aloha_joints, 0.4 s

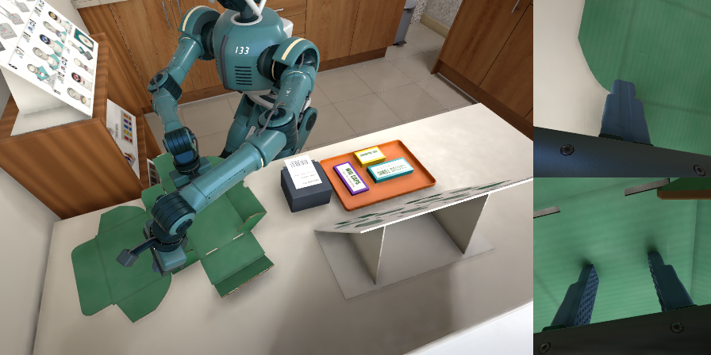R joints 80 -21 -74 47 -109 88 -8, 482 196 16, 5 17 -98, -96 30 0, 50. L joints 98 30 -104 36 -65 68 -13, 699 310 87, 36 -25 -90, -29 -95 14, 0. Torso joints 238. Base. Camera 713 687 717, -46 -43 -78, -65 76 -4
[1.714, 0.527, -1.810, 0.625, -1.126, 1.189, -0.231, 0.00, 1.393, -0.364, -1.292, 0.816, -1.903, 1.528, -0.135, 0.45, 0.238, 0.000, 0.000, 0.000]

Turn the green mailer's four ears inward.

[1.623, 0.490, -1.790, 0.548, -1.116, 1.129, -0.284, 0.00, 1.375, -0.369, -1.300, 0.795, -1.903, 1.513, -0.154, 0.45, 0.237, 0.000, 0.000, 0.000]
